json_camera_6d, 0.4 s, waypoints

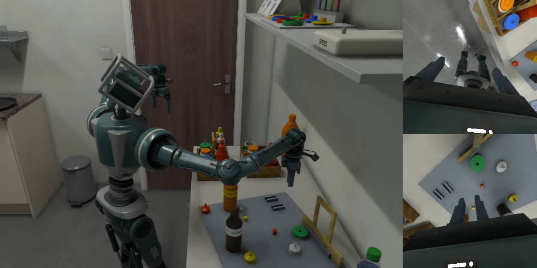R 376 203 1339, 0 91 41, -12 41 -91, 23. L -216 -140 1708, 1 91 41, 71 28 -65, 110. Base. Camera 982, -1 -91 -41
{"right": {"position": [0.376, 0.203, 1.339], "rotation": [0.992, 0.047, -0.114, -0.123, 0.406, -0.906], "gripper": 0.023}, "left": {"position": [-0.216, -0.140, 1.708], "rotation": [0.709, -0.294, 0.641, 0.705, 0.283, -0.650], "gripper": 0.110}, "base": [0.000, 0.000, 0.000]}

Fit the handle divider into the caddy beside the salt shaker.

{"right": {"position": [0.406, 0.224, 1.316], "rotation": [0.979, -0.193, -0.062, 0.022, 0.406, -0.913], "gripper": 0.035}, "left": {"position": [-0.216, -0.140, 1.708], "rotation": [0.709, -0.294, 0.641, 0.705, 0.283, -0.650], "gripper": 0.110}, "base": [0.000, 0.000, 0.000]}
